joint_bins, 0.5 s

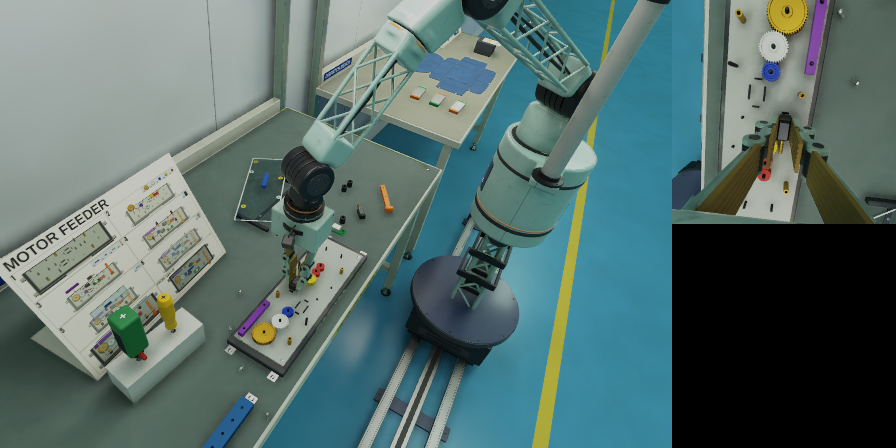R joints -62 58 85 0 36 -28, 446 789 858, 0 0 -100, 100 1 0, 19. Torso joints 219. Base. Camera 113 1393 1705, 28 -68 -68, -86 -49 13

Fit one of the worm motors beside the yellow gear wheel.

128 129 128 128 127 128 42 128 128 128 128
